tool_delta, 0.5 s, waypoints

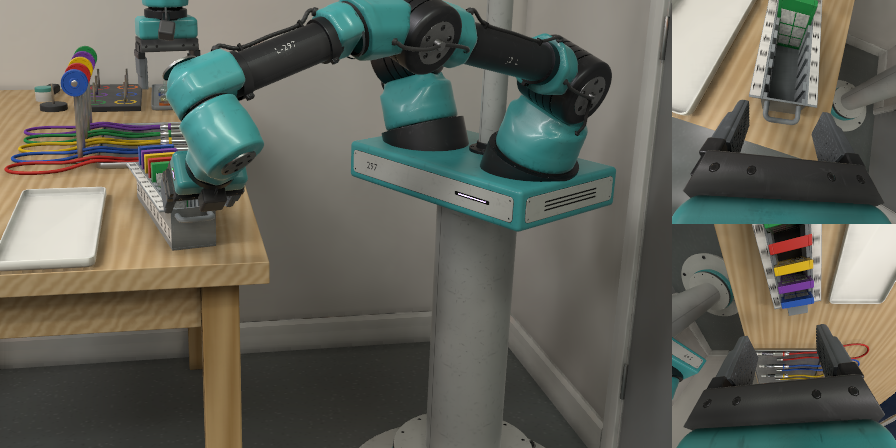R -277 289 1631, 0 100 0, -94 0 -35, 73. L -191 401 1332, -28 62 73, 93 0 36, 78. Camera 1315, 0 32 95, 100 -1 0

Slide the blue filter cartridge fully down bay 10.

R500497499500500500500 L523500462500500500500
